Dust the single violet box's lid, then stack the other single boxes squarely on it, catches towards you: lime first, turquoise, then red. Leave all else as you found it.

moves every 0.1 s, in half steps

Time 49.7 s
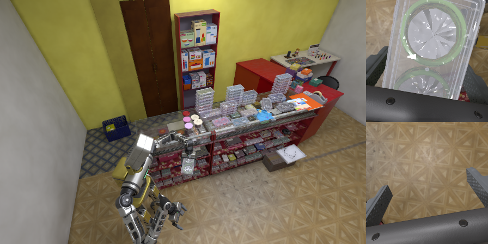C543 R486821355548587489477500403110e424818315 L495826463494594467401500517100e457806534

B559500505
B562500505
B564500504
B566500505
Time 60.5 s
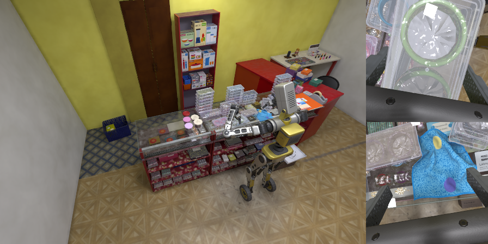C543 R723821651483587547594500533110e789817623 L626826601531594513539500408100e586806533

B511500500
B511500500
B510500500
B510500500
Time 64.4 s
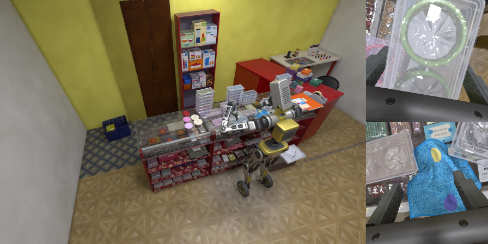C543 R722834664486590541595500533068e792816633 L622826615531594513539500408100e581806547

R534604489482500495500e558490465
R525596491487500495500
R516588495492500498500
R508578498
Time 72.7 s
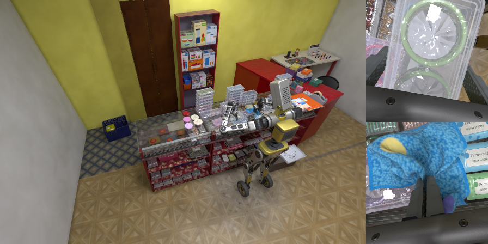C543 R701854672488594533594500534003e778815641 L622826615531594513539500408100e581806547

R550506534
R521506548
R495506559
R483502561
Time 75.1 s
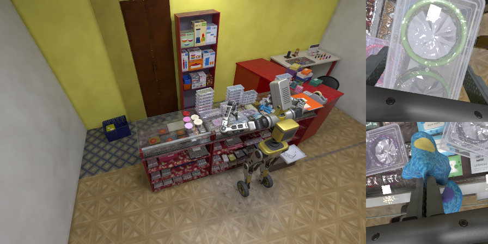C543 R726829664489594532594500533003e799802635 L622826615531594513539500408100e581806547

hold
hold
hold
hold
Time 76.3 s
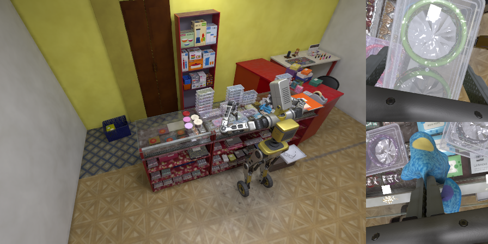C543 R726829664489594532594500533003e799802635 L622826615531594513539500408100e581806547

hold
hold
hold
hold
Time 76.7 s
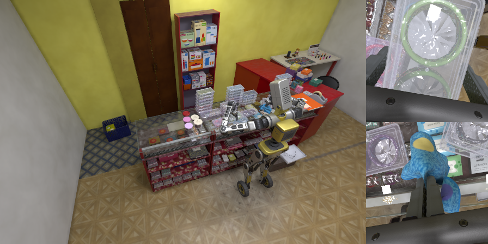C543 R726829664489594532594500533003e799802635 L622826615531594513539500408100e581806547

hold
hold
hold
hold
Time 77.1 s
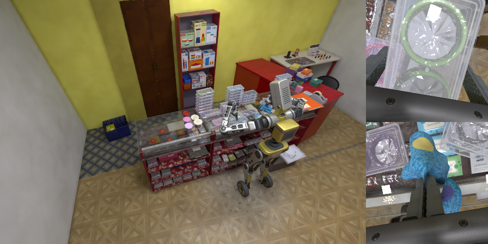C543 R726829664489594532594500533003e799802635 L622826615531594513539500408100e581806547

hold
hold
hold
hold
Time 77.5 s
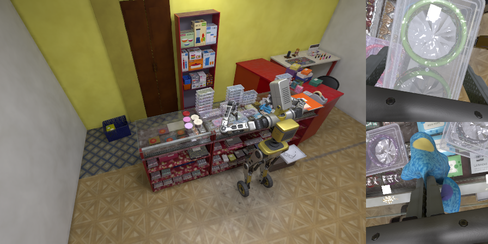C543 R726829664489594532594500533003e799802635 L622826615531594513539500408100e581806547

hold
hold
hold
hold
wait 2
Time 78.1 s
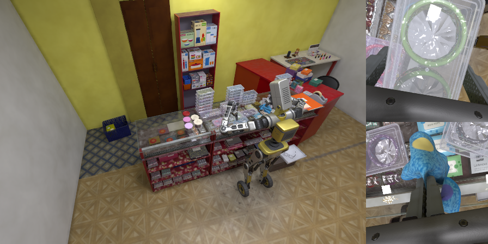C543 R726829664489594532594500533003e799802635 L622826615531594513539500408100e581806547

R508542498
R515584497502502501500
R513594498
R505586498
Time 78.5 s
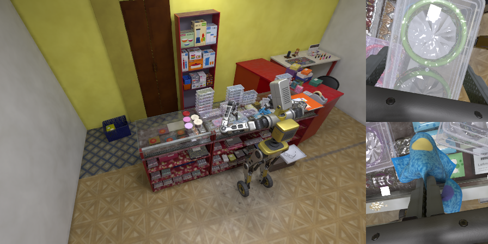C543 R728846664489594533595500532003e803806630 L622826615531594513539500408100e581806547

R503580499
R502576501
R500562500
R498544499
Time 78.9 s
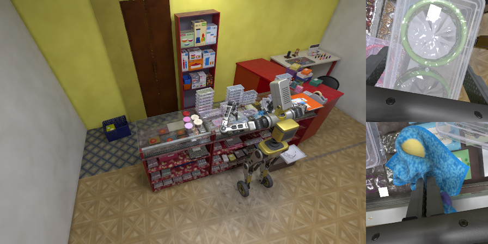C543 R729861664489594533595500532003e804811627 L622826615531594513539500408100e581806547

R500522500
hold
hold
hold
R507502499500500500540 L532506529e507508538
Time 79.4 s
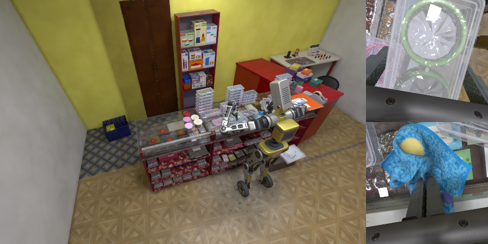C543 R729862664489594533595500532003e804812626 L622826615531594513539500408100e581806547

R512502500500500500540 L563514555500502500500e518514576
R515502501499500502534 L577516567e528520591
R512500502 L575516566
R507498499 L575516564
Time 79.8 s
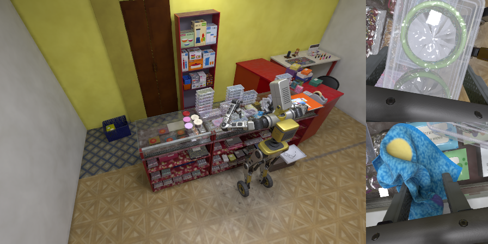C543 R731862664488594533595501532045e807811625 L637829628531594512538499407100e587810566

R503494499 L575514566503502499500
R500468500 L575514566
R500440500 L574516565500502500500
R503426499 L575516564500502500500
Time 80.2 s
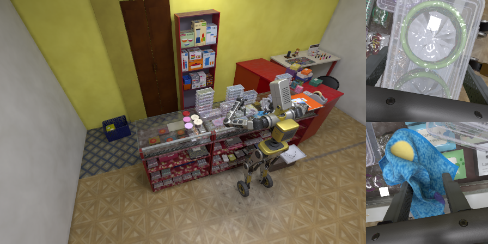C543 R732856664488594533595501532045e807808625 L653833642532594512536500407100e598813583

R504424497498500499540 L576516565
R513422493498500499540 L575516566
R523422487500500500540e517458498 L574516565501502498500
R537426479500500500526 L574514565
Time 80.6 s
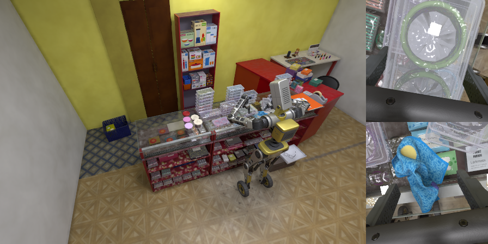C543 R734841662488594532595501532085e809801626 L668836655532594512536500407100e612812597

R543434476 L574514565503502499500
R529460484 L574516565
L569516561
R500500500 L542510539500500500500
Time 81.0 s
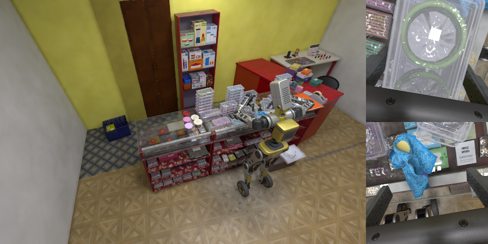C543 R741829659488594532595501532110e814795622 L686840670532594512534500406100e629808607

hold
L497498501
L498498499501500498500
L500502500
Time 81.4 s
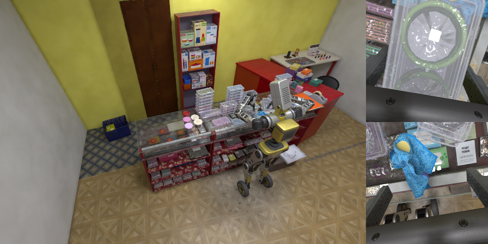C543 R740829659488594532595501532110e814795623 L688841672532594512534500406100e631807608

R502500501 L498522499
L496542500e503526490
L496544500
L498534499
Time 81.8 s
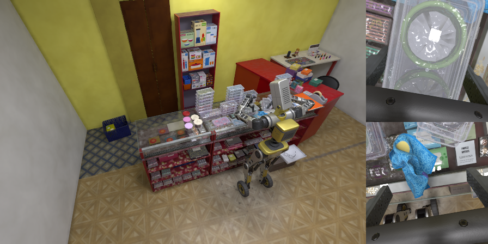C543 R740829659488594532595501532110e814795622 L687848672532594512534500406100e631811606

L498526499
L498520499
hold
L500504500
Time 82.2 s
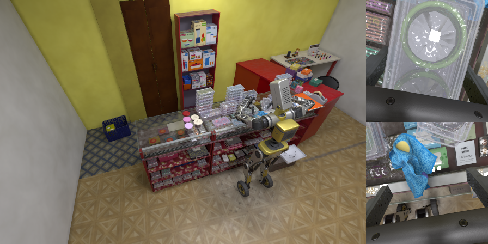C543 R741829659488594532595501532110e814795622 L687852672533594512534500406099e631813605

hold
hold
L500504500500500500511
hold
hold
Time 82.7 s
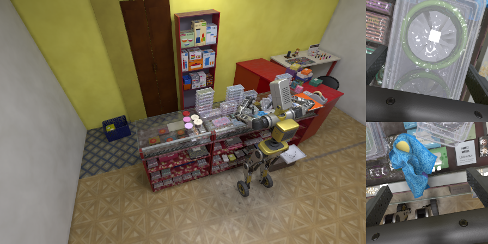C543 R741829659488594532595501532110e814795622 L687852672533594512534500406110e631813605

hold
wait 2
L500462500
L497428496
L482426479500502500500
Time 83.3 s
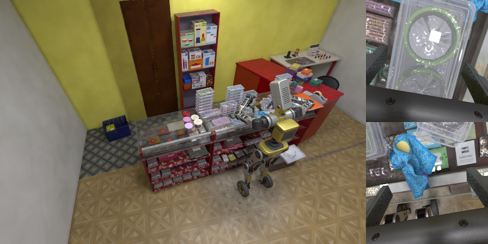C543 R741829659488594532595501532110e814795622 L687845672533594512534500406110e630810606

L463446459
L445472438498502499500
L434492425498504499500
L426502418500504500500e423530440
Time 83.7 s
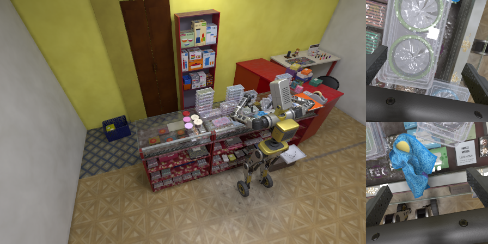C543 R741829659488594532595501532110e814795622 L678837661533594511533500405110e617811600

L425506420500504500500
L424510422498504499500
L421510423498504499500
L420512425497504501500
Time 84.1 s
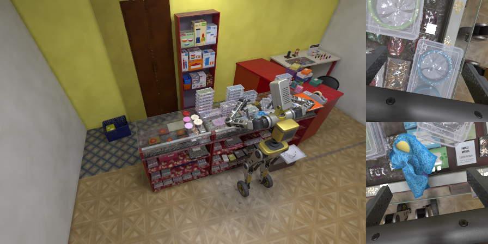C543 R741829659488594532595501532110e814795622 L659838642534594511530501405110e601816584

L427512430497504501500
L455508457
L485502485
hold
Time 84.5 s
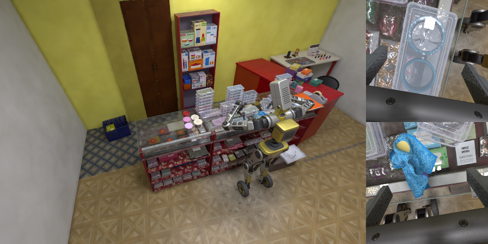C543 R741829659488594532595501532110e814795622 L649840632533594510528500404110e593815572

hold
L499536502
L500570504
L503572504501500503500
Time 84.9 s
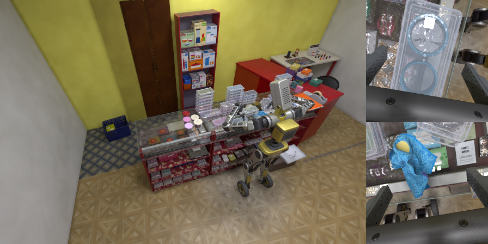C543 R741829659488594532595501532110e814795622 L649847633533594509528499404110e593818571

L501556503
R500500500 L500546500
L500542500
L500534500
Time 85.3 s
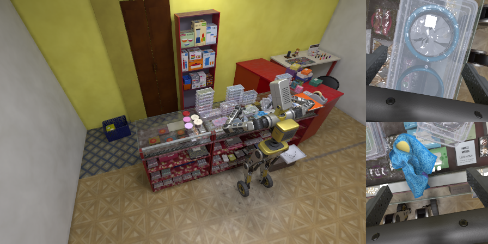C543 R740829659488594532595501532110e814795622 L650858633532594510528500404110e595822568

L500524500
hold
L500502500
hold
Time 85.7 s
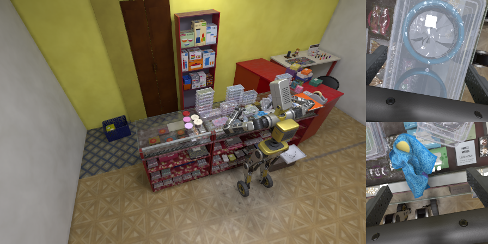C543 R740829659488594532595501532110e814795622 L649861633532594510528500404110e595823567

L500500500500500500493
hold
L500500500500500500493
hold
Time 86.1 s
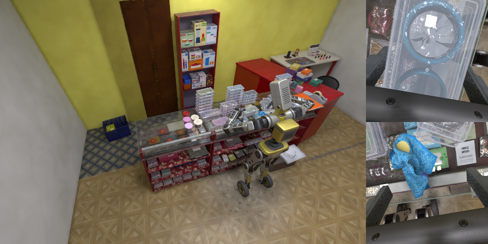C543 R740829659488594532595501532110e814795622 L650861633532594510528500404100e595823567

L500500500500500500493
hold
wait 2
L502488483
L503470470
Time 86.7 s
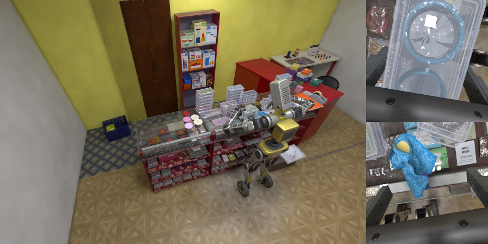C543 R740829659488594532595501532110e814795622 L650860631532594510528500404099e594822567

L504438477e490486497
L502410492
L504398502
L509402509
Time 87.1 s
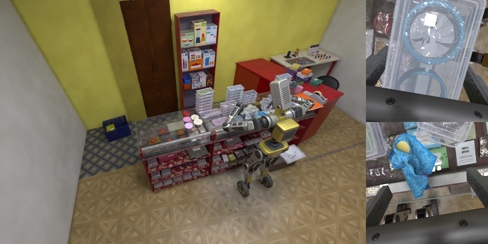C543 R740829659488594532595501532110e814795622 L650841629532594510528501404099e593817569

L530432532
L551464560500498500500
L565486577500496500500
L568496580501496498500
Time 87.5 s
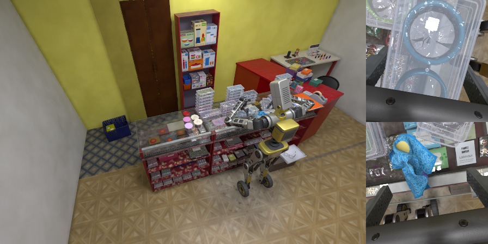C543 R741829659488594532595501532110e814795622 L662834642532594510529500404099e601813585

L569500579501496498500
L569500579
L568498580502496501500
L568498580
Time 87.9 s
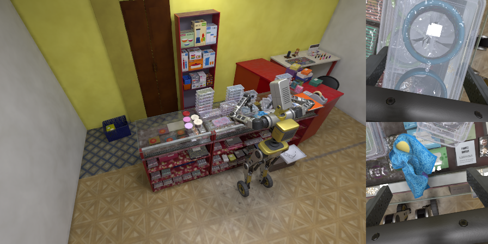C543 R740829659489594532595501532110e814795622 L677833660532594510532499405099e616809600

L566500579503496499500
L562500575
L539500546
hold
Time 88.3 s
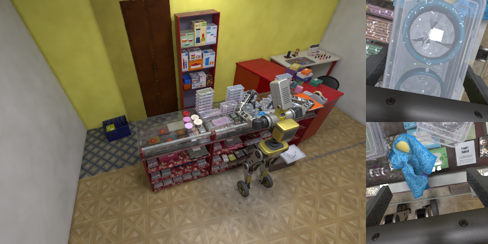C543 R741829659488594532595501532110e814795622 L687833672532594511533500406099e631803609

hold
L497500501
hold
L502504501
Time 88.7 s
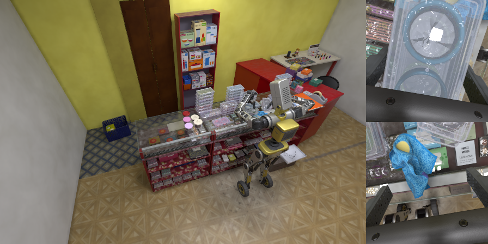C543 R740829659488594532595501532110e814795622 L687834672532594512533500406099e630803609

L502520501500498500500
L502536501498498499500e506524494
L500536500
L500526500
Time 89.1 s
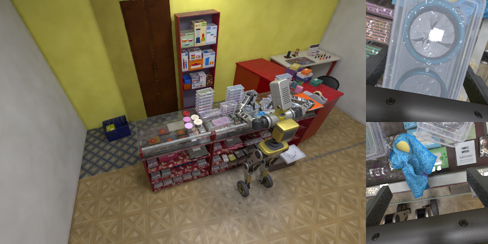C543 R741829659488594532595501532110e814795622 L687840672532594511534500406099e631807608

L499518502
L500516500
hold
hold
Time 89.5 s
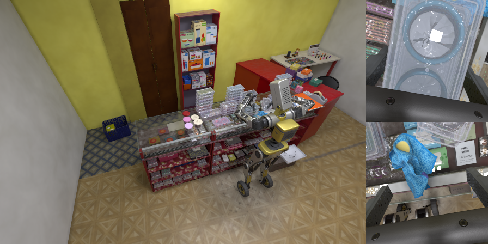C543 R740829659488594532595501532110e814795622 L687843672532594512534500406099e631808607

hold
L500504500498500499511
hold
hold
hold
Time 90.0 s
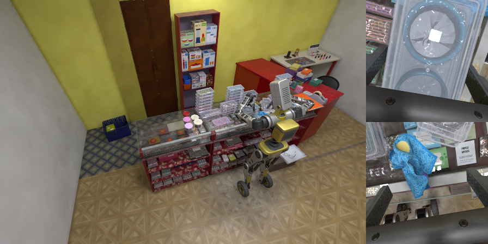C543 R740829659488594532595501532110e814795622 L687843672532594511534500406110e631809607

hold
hold
L500464500
L497430496
L485426482
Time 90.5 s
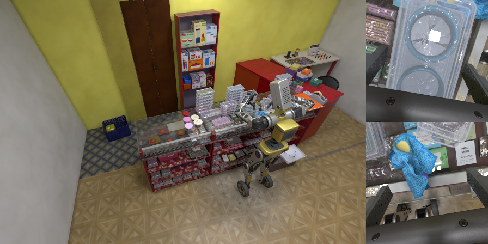C543 R740829659488594532595501532110e814795622 L687836672533594511534500406110e631805608

L465444467
L445466450
L434488434
L426498427e427528451
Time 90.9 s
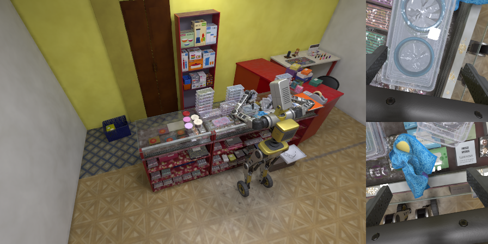C543 R740829659488594532595501532110e814795622 L677827662532594512534500406110e619805603

L425500429e422516443
L419502435e418502437
L414504444e425500434
L409510455
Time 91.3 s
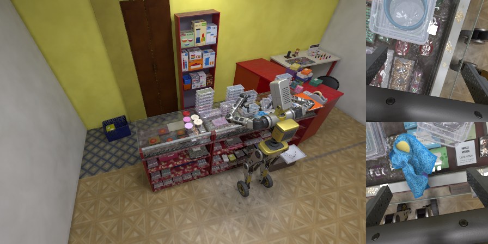C543 R740829659488594532595501532110e814795622 L659827648533594512534500406110e602807590

L406514464
L402516471
L401518477499498502500
L400518479
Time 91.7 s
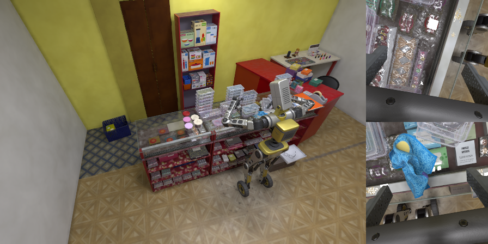C543 R740829659488594532595501532110e814795622 L638831641532594512535500406110e591808575

L401518480
L401518480
L401516480
L400516479
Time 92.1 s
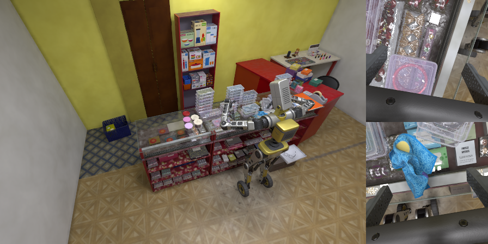C543 R740829659488594532595501532110e814795622 L616834637532594512535500406110e585806563

L400518479
L401518480
L408516481
L443510487
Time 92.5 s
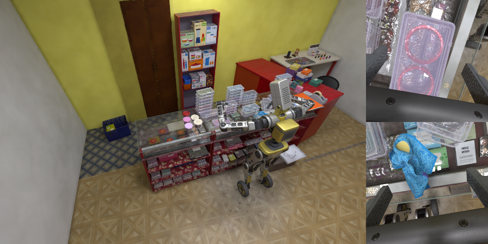C543 R740829659488594532595501532110e814795622 L595838632532594512535500406110e582803556

hold
L500500500
hold
L502506501
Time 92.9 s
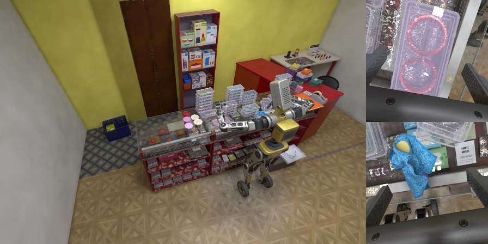C543 R741829659488594532595501532110e814795622 L592839631532594512535500406110e582803555

L503534504
L504564505
L504568505
L503556504
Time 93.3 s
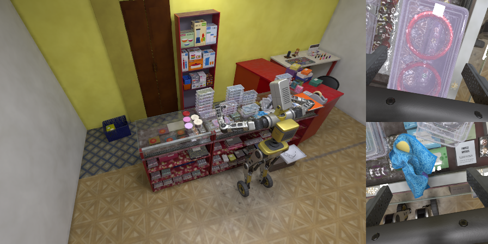C543 R740829659488594532595501532110e814795622 L593849632532594511535499406110e583807555

L502546501
L500540500
L498532499
L499522502
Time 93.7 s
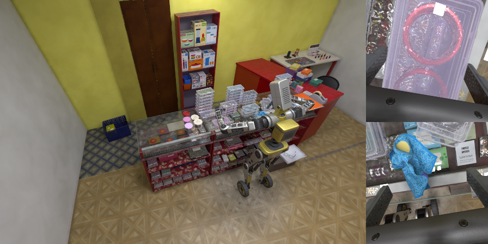C543 R740829659488594532595501532110e814795622 L593858632532594512535500406110e584809554

L500512500
hold
hold
L500500500501500498493
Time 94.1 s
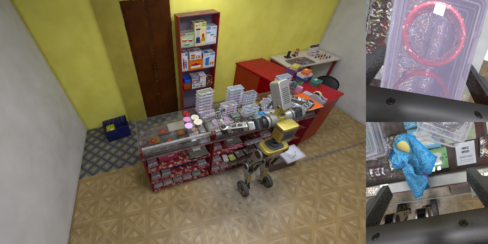C543 R740829659488594532595501532110e814795622 L593860632532594511535500406110e584810554

hold
L500500500500500500493
hold
L500500500500500500493
L500500500500500500504
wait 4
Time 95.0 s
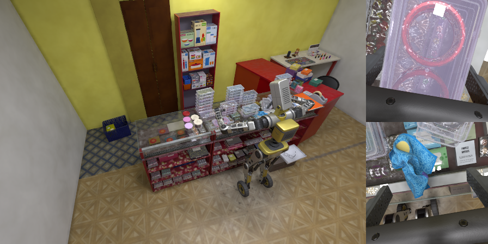C543 R740829659488594532595501532110e814795622 L593860632532594512535500406106e584810554

L507470495
L518438492
L526412494
L535404499
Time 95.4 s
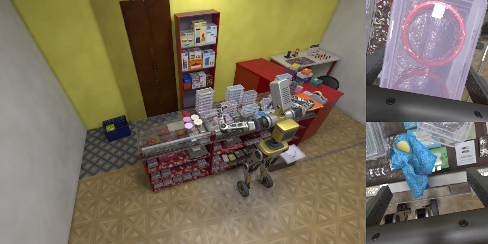C543 R740829659488594532595501532110e814795623 L598846631532594512535500406106e582807553

L549406506
L563418510500500500500
L578434515
L590450522
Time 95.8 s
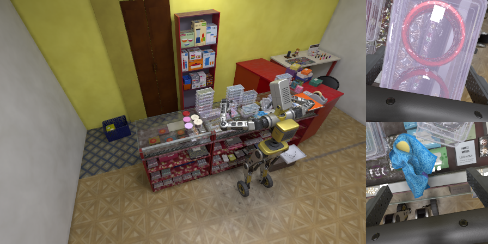C543 R740829659488594532595501532110e814795623 L612829634532594512535500406106e583803559

L596462525
L597466526
L598468529
L597470530e528480565
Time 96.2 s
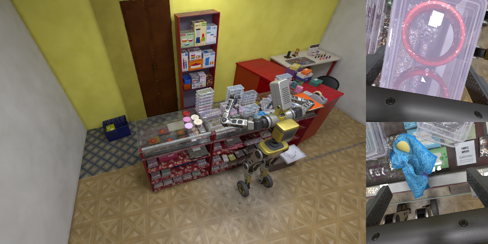C543 R740829659488594532595501532110e814795623 L634822640532594512535500406106e588803573

L597476535
L596484541
L594492549
L588498555
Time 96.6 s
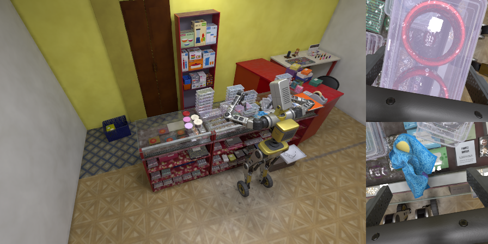C543 R740829659489594532595501532110e814795623 L655820650532594511535499406106e598800589

L587502557
L588502560
L587504561
L585504560
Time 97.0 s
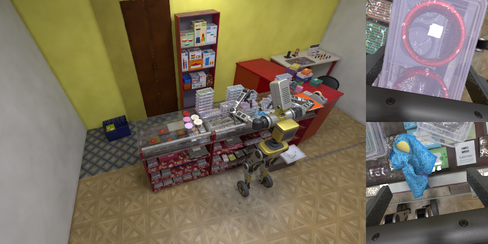C543 R740829659489594532595501532110e814795623 L674821663532594511535499406106e613797602

L585506560
L580504558503502499500
L550502534
L514500512
